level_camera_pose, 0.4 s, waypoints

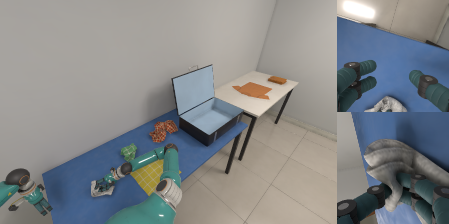R -465 974 582, -82 52 -22, 50 85 16, 1, tips 0 -7 146, 12 11 146, -12 11 146. L -611 808 390, 0 100 1, -81 0 58, 40, tips 0 29 146, 12 -28 146, -12 -28 146. Base. Camera 1011, -1 56 83, 100 1 0
R384743395418552478550585516001t500500500i500500500m500500500 L347702347500600501419500558040t500500500i500500500m500500500 B500500500

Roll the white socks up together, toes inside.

R387744396420556478554583516000t500524484i500482491m500482492 L347702348500600501419500558041
